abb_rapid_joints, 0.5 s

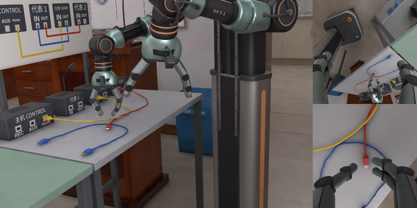R joints -26 10 102 11 -74 -143, 264 -275 843, 2 4 -100, -82 58 0, 28, tips 0 -23 146, 12 22 147, -12 22 147. L joints -14 1 120 24 -108 165, 315 157 999, -7 -36 -93, 93 -36 7, 126, tips 0 75 145, 12 -74 147, -12 -74 147. Torso joints 932. Base. Camera 765 881 1194, -50 -82 -26, -84 53 -6
T_ROB_R: MoveAbsJ [-25.8,9.5,101.8,11.1,-74.3,-143.3], vmax, fine, tool0;
T_ROB_R: g_MoveTo 28.5;
T_ROB_R: Set_thumb [0.0,-23.5,145.6];
T_ROB_R: Set_index [11.5,22.1,146.5];
T_ROB_R: Set_middle [-11.5,22.2,146.7];
T_ROB_L: MoveAbsJ [-14.4,1.2,119.6,23.6,-108.0,165.1], vmax, fine, tool0;
T_ROB_L: g_MoveTo 126.1;
T_ROB_L: Set_thumb [0.0,75.1,145.4];
T_ROB_L: Set_index [11.5,-74.1,146.5];
T_ROB_L: Set_middle [-11.5,-74.1,146.5];
Set_torso [931.8];
Set_base [0.0,0.0,0.0];

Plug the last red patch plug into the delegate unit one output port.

T_ROB_R: MoveAbsJ [-26.0,8.7,101.4,10.1,-73.7,-144.7], vmax, fine, tool0;
T_ROB_R: g_MoveTo 28.1;
T_ROB_R: Set_thumb [0.0,-23.3,145.6];
T_ROB_R: Set_index [11.5,21.7,146.4];
T_ROB_R: Set_middle [-11.5,22.6,146.5];
Set_base [-0.1,0.1,0.0];
